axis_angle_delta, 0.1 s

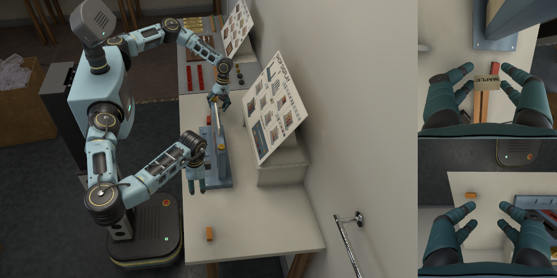R 353 -321 240, -1 0 -100, -1 100 0, 38, tips 19 -27 131, 19 27 131, -19 27 131, -19 -27 131. L 489 233 110, -21 -23 -95, -97 -4 23, 45, tips 18 30 131, 19 -31 131, -19 -32 131, -19 31 131. Base. Camera 369 -977 1180, 4 68 -73, 99 -10 -4

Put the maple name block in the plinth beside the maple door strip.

right position: -0.1 0.1 0.0; rotation: -0.99 -0.15 -0.08 0.1; gripper: 3.8; index: 0.0 0.0 0.0; middle: 0.0 0.0 0.0; ring: 0.0 0.0 0.0
left position: -4.9 0.3 1.6; rotation: -0.61 -0.14 -0.78 16.7; thumb: 0.0 0.1 -0.1; index: 0.0 0.0 -0.1; middle: 0.0 0.5 -0.1; ring: 0.0 -0.5 -0.1
base: 0.0 0.0 0.0
